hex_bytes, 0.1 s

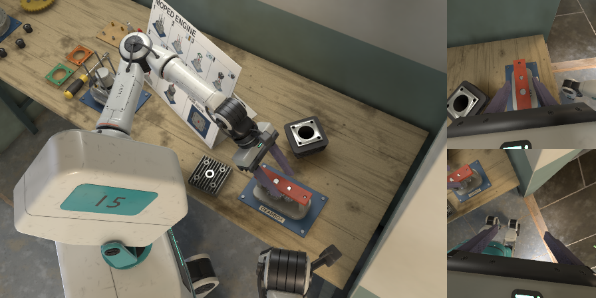R 20 911 171, 0 100 0, 35 0 -93, 128. L 37 1091 526, 45 84 -31, -56 -1 -83, 60. Base. Camera 1202, -9 86 50, 99 11 0

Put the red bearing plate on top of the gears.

8008008008008008000008677FB762800800800873800800800
